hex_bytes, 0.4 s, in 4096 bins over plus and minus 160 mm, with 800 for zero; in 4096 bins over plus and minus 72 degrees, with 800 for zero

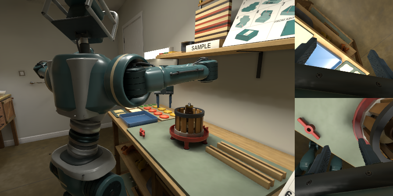R 96 235 904, 1 100 -1, 98 -1 -20, 60. L -380 108 1062, 0 100 0, -82 0 57, 110. Base. Camera 461, 0 20 98, 100 2 0

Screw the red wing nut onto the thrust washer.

8973D8BE77FE7FD60A742800800800800800800000800800800
